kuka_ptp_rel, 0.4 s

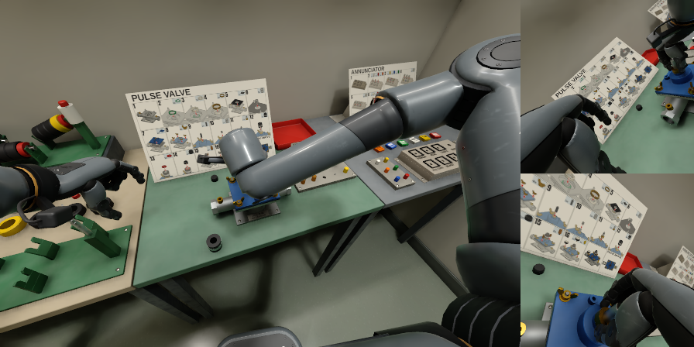R joints 105 53 -103 130 60 -81 124, 516 -37 132, 4 -1 -100, 94 -34 4, 24, tips 17 28 123, 25 68 125, 6 69 125, -14 43 56. L joints 69 133 -65 142 -80 32 -159, 418 242 219, 19 -5 -98, -95 24 -19, 46, tips 17 -4 124, 27 -89 125, 6 -44 75, -13 -40 66. Torso joints 627. Base. Head -8 45. Camera 131 -11 534, 70 -10 -71, -14 -99 0

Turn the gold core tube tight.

R: PTP_REL {A1 -0.45, A2 -8.64, A3 4.27, A4 -8.77, A5 14.67, A6 -13.16, A7 20.65}
R: GRIP(8.7)
L: PTP_REL {A1 -0.01, A2 0.13, A3 0.08, A4 0.26, A5 -0.22, A6 -0.05, A7 0.30}
L: GRIP(46.3)
SET_torso({t1 0.9})
